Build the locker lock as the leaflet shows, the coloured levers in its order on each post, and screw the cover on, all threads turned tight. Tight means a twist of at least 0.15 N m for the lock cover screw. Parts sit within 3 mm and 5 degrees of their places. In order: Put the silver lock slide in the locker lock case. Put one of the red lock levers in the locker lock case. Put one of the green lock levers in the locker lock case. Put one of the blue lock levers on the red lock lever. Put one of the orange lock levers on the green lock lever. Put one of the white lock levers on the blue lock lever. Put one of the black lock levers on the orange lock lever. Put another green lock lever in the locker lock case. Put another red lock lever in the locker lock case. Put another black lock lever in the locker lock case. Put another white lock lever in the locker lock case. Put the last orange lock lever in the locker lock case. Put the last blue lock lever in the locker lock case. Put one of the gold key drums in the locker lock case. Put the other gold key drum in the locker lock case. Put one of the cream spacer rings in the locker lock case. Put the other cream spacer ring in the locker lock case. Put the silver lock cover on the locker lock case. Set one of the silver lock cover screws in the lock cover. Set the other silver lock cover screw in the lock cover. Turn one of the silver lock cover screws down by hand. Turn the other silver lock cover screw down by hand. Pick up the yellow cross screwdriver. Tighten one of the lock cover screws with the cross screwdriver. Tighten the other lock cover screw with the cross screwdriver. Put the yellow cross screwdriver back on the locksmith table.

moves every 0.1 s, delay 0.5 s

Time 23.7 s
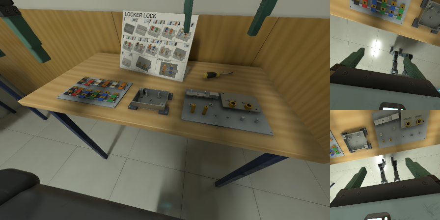C547 R528515315500600500598500481110e579490265 L424526312500600501598500482110e376491255 E510547

hold
R500497500e500502503 L500497500
R500490499e500504508 L500491499e502488496
R500482499501500500500e499500509 L500483499e504478493
R500476499e496490504 L500476499501500500500e505474493
R500475499e494482499 L500475500e504475495
R499477500e495480497 L500477500e504476496
R499480501e496480497 L500479500e503477497
R500481501e497480497 L500480500e502478497
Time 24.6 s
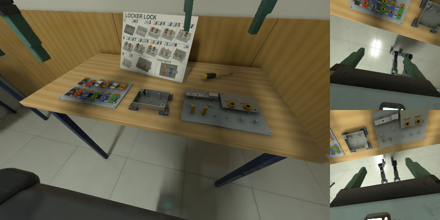C547 R529514315500600501598500481110e579494269 L424525313500600501598500482110e378489254 E510547

R501481500e498480497 L500481500e502478498
R500482500e498481498 L501482500e503478498
R500487501e500483499 L501487501e502479499
R500495502499500500500e501490500 L500495502499500500500e500486500
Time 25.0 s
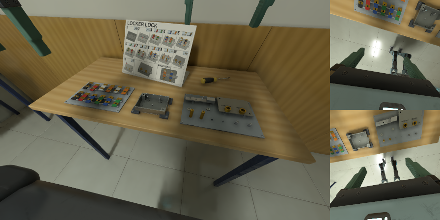C547 R529512317500600501598500481110e578495270 L424524315500600502598500482110e379489255 E510547

hold
hold
hold
R500498499
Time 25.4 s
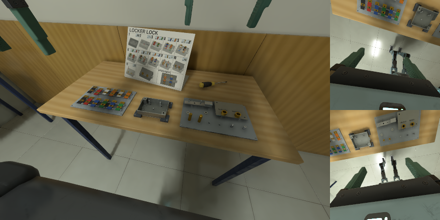C547 R529513320500600501598500481110e577496272 L425524317500600501598500482110e381488256 E510547

hold
B503503500
B508508499
B515514498
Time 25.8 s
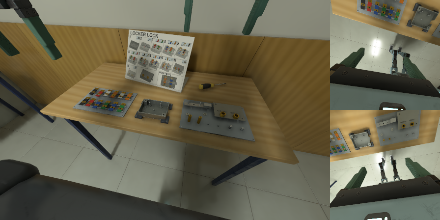C547 R530516321500600500598500481110e577496272 L425527319500600500598500482110e381487257 E510547

B522520498
B527526498
B531530497
B534533497
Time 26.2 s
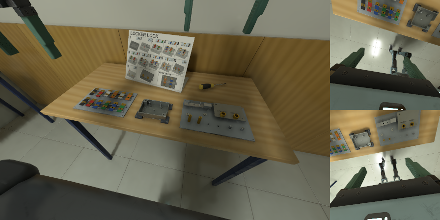C547 R529515321500600500598500481110e577496273 L425527319500600501598500482110e381488258 E510547

B535534497
B536534497
B534532496
B531530497
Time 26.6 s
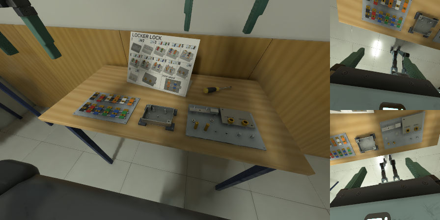C547 R529515321500600500598500481110e578496271 L425527318500600501598500482110e382487255 E510547

B528527497
B523522498
B517516498
B510509499
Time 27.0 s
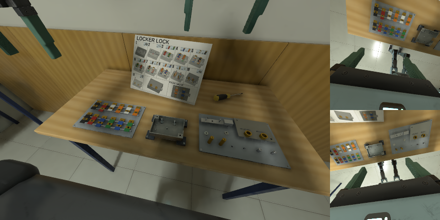C547 R530515321500600500598500481110e579496270 L425527318500600501598500482110e383487254 E510547

hold
R502499497
hold
hold
